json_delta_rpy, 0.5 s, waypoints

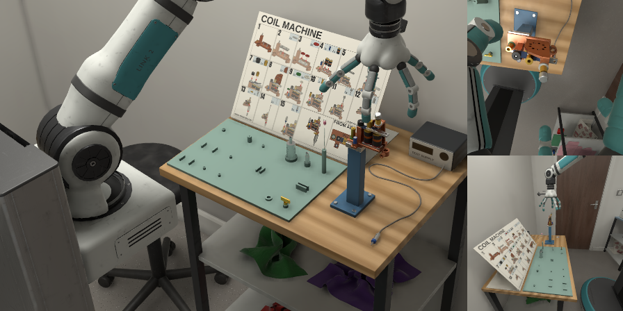R 673 -168 313, 0 -1 -100, -63 -78 1, 139, tips 0 -77 147, 113 -37 129, 45 63 147, -46 63 147, -113 -36 129. Base. Camera -444 -944 1162, 54 60 -59, 71 -70 -6

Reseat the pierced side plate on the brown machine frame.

{"arm": {"position": {"x": 1.6, "y": 0.4, "z": -7.9}, "rotation": {"roll": -0.6, "pitch": -0.5, "yaw": 16.1}, "grip": 0.67, "thumb": {"thumb_x": 0.0, "thumb_y": 12.8, "thumb_z": -0.3}, "index": {"index_x": -0.5, "index_y": 0.4, "index_z": 0.4}, "middle": {"middle_x": -11.8, "middle_y": -16.7, "middle_z": -0.4}, "ring": {"ring_x": 12.4, "ring_y": -17.1, "ring_z": -0.4}, "little": {"little_x": 0.0, "little_y": 0.1, "little_z": 0.3}}, "base": {"forward": -0.2, "left": 0.2, "turn_left": 0.0}}
